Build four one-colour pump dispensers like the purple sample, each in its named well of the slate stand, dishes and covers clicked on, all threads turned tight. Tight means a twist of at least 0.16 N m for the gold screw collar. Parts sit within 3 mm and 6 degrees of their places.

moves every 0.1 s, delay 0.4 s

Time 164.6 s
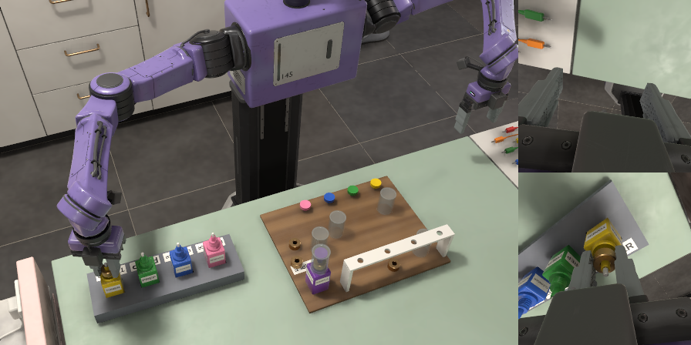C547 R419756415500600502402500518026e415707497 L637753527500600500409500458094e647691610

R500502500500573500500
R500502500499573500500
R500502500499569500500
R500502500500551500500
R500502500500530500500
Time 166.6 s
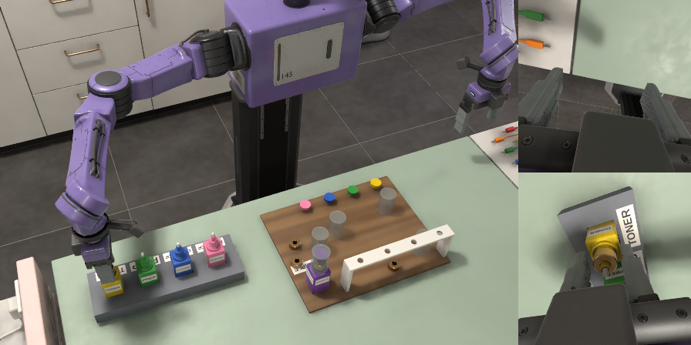C547 R419756415502600500479500598039e414706498 L637752527500600500409500458094e647691610

R500500500501426500500
R500500500500426500500
R500500500500426500500e500504498
R500500500500426500500
R500500500500426500500
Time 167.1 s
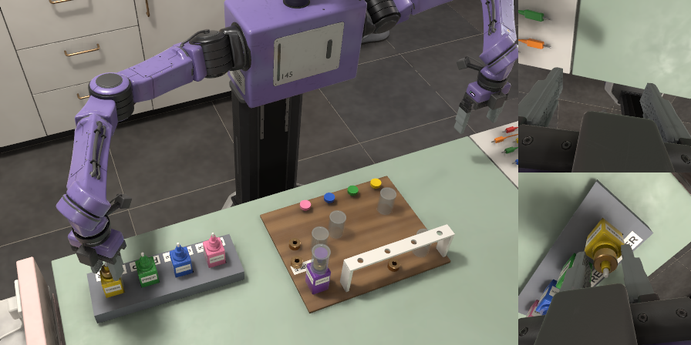C547 R419756414501600502406500535039e415707497 L637752527500600500409500458094e647691610

R500500500500425500500
R501500500500425500500
R501500501500425500500
R500500501500426500500
R500500501500426500500e496507503
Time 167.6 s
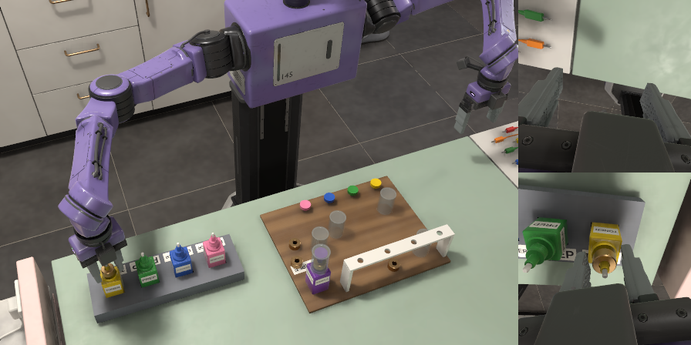C547 R419756414499600502425500433039e415708497 L637752527500600500409500458094e647691610

R500500500500430500500
R500500500500448500500
R499499500500469500500
hold
hold
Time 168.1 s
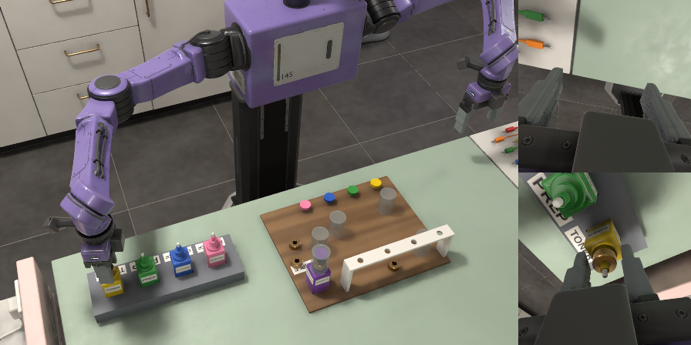C547 R419756415498600500515500401039e414709498 L637752527500600500409500458094e647691610

hold
R500500500499500500461
hold
hold
hold
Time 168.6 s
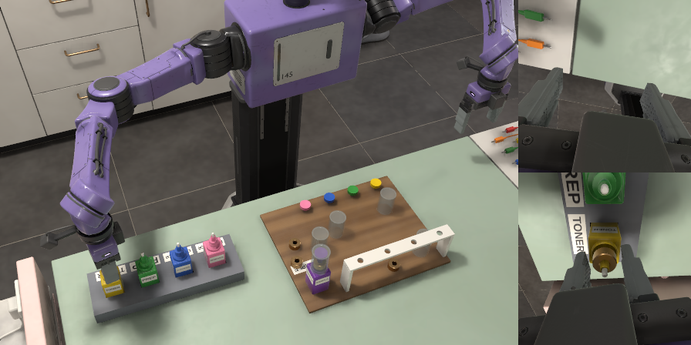C547 R419756415498600499550500413039e414710498 L637752527500600500409500458094e647691610

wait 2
R501501500500508500500
R501502500500518500500
R500502500500537500500
R500502499500553500500
R500502499500566500500
